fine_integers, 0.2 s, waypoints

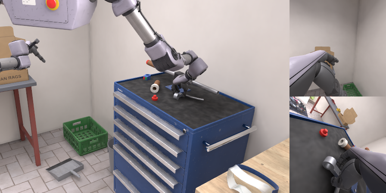R 492 -453 17, 25 -9 -96, 35 94 0, 28, tips 15 25 124, 22 69 125, 5 68 125, -13 69 122, -33 70 109. L 361 318 196, 71 -20 -67, -55 -75 -36, 96, tips 15 12 123, 26 -105 124, 5 -106 125, -16 -106 122, -40 -102 103. Base. Camera -979 -575 638, 89 20 -40, 23 -97 5
49195,-45342,1740,5100,28246,-668,2823,1514,2533,12396,2241,6866,12539,500,6846,12529,-1273,6893,12179,-3277,6951,10945,36105,31762,19639,-25794,10567,-12224,9600,1502,1196,12309,2592,-10542,12444,500,-10618,12530,-1612,-10634,12168,-3972,-10202,10319,0,0,0

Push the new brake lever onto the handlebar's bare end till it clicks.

49215,-45353,1765,5099,28244,-663,2710,1510,2488,12404,2241,6667,12539,500,6649,12529,-1273,6693,12179,-3277,6751,10945,36106,31757,19638,-25794,10566,-12223,9600,1500,1195,12310,2592,-10540,12445,500,-10616,12531,-1612,-10634,12168,-3972,-10201,10319,4,-4,-1
